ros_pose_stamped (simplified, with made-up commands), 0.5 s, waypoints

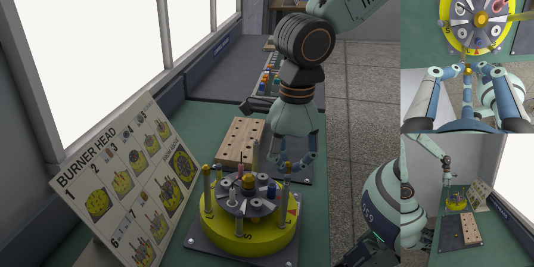R 340 46 1068, 0 -1 -100, -85 -53 0, 12, tips 0 -13 145, 12 7 146, -12 8 145. Base. Camera 542 529 1448, -5 -86 -51, -99 9 -5
pose: {position: {x: 0.3399, y: 0.0459, z: 1.0679}, orientation: {x: 0.876, y: -0.483, z: 0.004, w: 0.003}}
gripper: {position: 0.0117}
thumb: {thumb_x: 0.0000, thumb_y: -0.0127, thumb_z: 0.1453}
index: {index_x: 0.0125, index_y: 0.0075, index_z: 0.1456}
middle: {middle_x: -0.0120, middle_y: 0.0077, middle_z: 0.1453}
base: {forward: 0.0000, left: 0.0000, turn_left: 0.000}

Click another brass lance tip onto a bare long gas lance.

pose: {position: {x: 0.3421, y: 0.0581, z: 1.0556}, orientation: {x: 0.878, y: -0.478, z: 0.002, w: 0.002}}
gripper: {position: 0.0257}
thumb: {thumb_x: 0.0000, thumb_y: 0.0136, thumb_z: 0.1275}
index: {index_x: -0.0215, index_y: -0.0115, index_z: 0.1146}
middle: {middle_x: 0.0208, middle_y: -0.0123, middle_z: 0.1164}
base: {forward: 0.0001, left: 0.0000, turn_left: 0.000}
